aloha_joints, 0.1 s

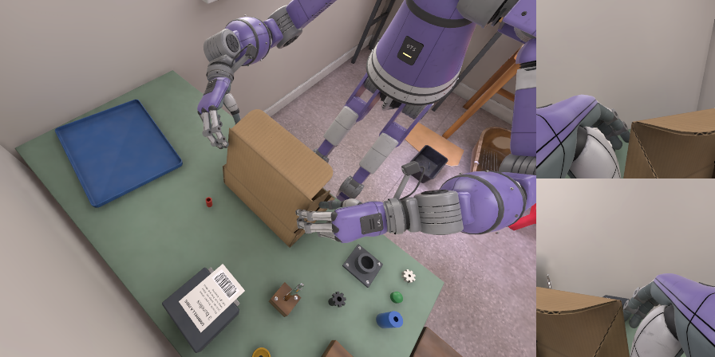R joints 38 32 -9 96 75 -51 2, 548 -151 195, 10 70 -71, 95 15 28, 56, tips 16 11 124, 24 81 125, 6 81 125, -10 40 66. L joints 46 42 -31 98 77 -35 13, 551 109 194, 9 -70 -71, -94 17 -29, 56, tips 15 -11 124, 24 -81 125, 7 -81 126, -10 -40 66. Torso joints 467. Base. Camera 818 166 686, -44 -30 -85, -70 71 11
[0.805, 0.735, -0.542, 1.705, 1.343, -0.616, 0.228, 0.58, 0.015, -0.011, 0.124, 0.024, -0.081, 0.125, 0.007, -0.081, 0.126, -0.010, -0.040, 0.066, 0.655, 0.560, -0.160, 1.684, 1.309, -0.894, 0.037, 0.58, 0.016, 0.011, 0.124, 0.024, 0.081, 0.125, 0.006, 0.081, 0.125, -0.010, 0.040, 0.066, 0.467, 0.000, 0.000, 0.000]

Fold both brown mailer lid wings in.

[0.804, 0.707, -0.532, 1.653, 1.582, -0.635, -0.135, 0.58, 0.017, -0.011, 0.124, 0.024, -0.081, 0.125, 0.007, -0.082, 0.126, -0.010, -0.040, 0.065, 0.667, 0.544, -0.163, 1.634, 1.469, -0.920, -0.233, 0.57, 0.017, 0.012, 0.124, 0.024, 0.081, 0.125, 0.006, 0.082, 0.125, -0.010, 0.040, 0.067, 0.467, 0.000, 0.000, 0.000]
